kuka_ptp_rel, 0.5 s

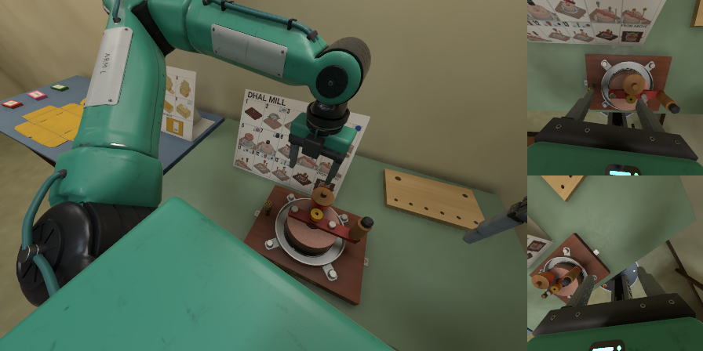R joints 109 55 -77 133 -62 102 -77, 368 -211 281, 0 0 -100, -34 -94 0, 80. L joints 121 37 -100 126 115 -83 85, 406 104 242, 0 -1 -100, -1 -100 1, 80. Torso joints 560. Base. Camera 119 43 547, 54 36 -76, 56 -83 0

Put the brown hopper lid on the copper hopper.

R: PTP_REL {A1 -0.04, A2 0.03, A3 -0.02, A4 -0.10, A5 -0.04, A6 0.02, A7 -0.13}
L: PTP_REL {A1 4.60, A2 10.94, A3 2.57, A4 2.41, A5 5.21, A6 -7.26, A7 -6.22}
